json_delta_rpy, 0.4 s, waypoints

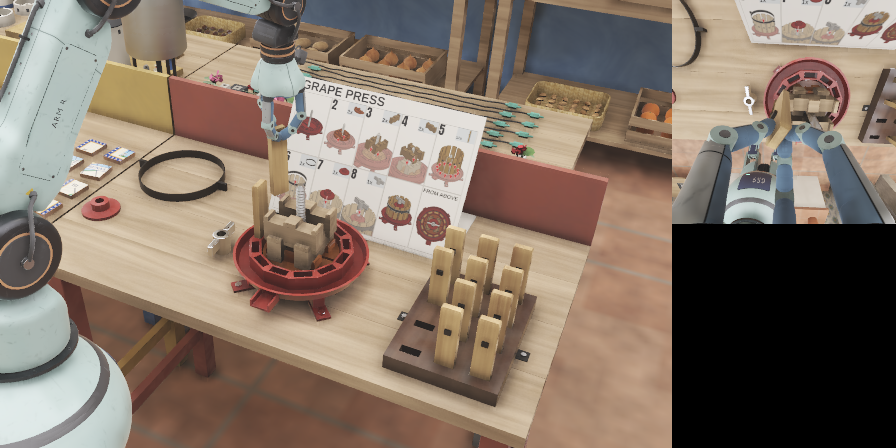R 511 -124 281, 2 2 -100, -47 -88 -2, 7, tips 0 -19 146, 5 5 144, -7 5 143. Base. Camera -554 -740 946, 74 35 -58, 43 -90 2

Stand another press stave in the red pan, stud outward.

{"arm": {"position": {"x": -0.9, "y": 5.4, "z": -49.8}, "rotation": {"roll": 0.3, "pitch": -0.3, "yaw": -1.9}, "thumb": {"thumb_x": 0.0, "thumb_y": 25.0, "thumb_z": -14.0}, "index": {"index_x": -11.6, "index_y": -20.9, "index_z": -13.5}, "middle": {"middle_x": 10.5, "middle_y": -14.9, "middle_z": -9.5}}, "base": {"forward": 0.0, "left": -0.2, "turn_left": 0.0}}
